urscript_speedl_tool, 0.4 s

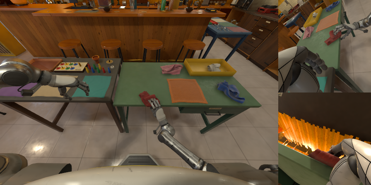R 93 636 403, -42 28 86, -13 -96 25, 70, tips 12 10 134, 25 97 135, 6 97 135, -11 96 131. L -341 411 321, -1 100 0, -86 0 -50, 71, tips 12 -8 134, 25 -94 136, 6 -95 135, -12 -95 131. Base. Head 0 50. Camera 1415, 0 77 64, 100 0 0

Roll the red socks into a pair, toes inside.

speedl(in_tool([0.004, -0.013, -0.025, -0.18, -0.07, 0.02]), a=5) # right
rq_move(121) # right
set_thumb([0.000, 0.000, 0.000]) # right
set_index([0.001, -0.009, -0.001]) # right
set_middle([0.000, -0.009, 0.000]) # right
set_ring([0.000, -0.007, 0.000]) # right
speedl(in_tool([-0.001, 0.000, 0.001, 0.00, 0.00, 0.00]), a=5) # left
rq_move(81) # left
set_thumb([0.000, 0.000, 0.000]) # left
set_index([0.000, 0.000, 0.000]) # left
set_middle([0.000, 0.000, 0.000]) # left
set_ring([0.000, 0.000, 0.000]) # left
set_base([0.000, 0.000, 0.000])
set_head([0.00, 0.00])
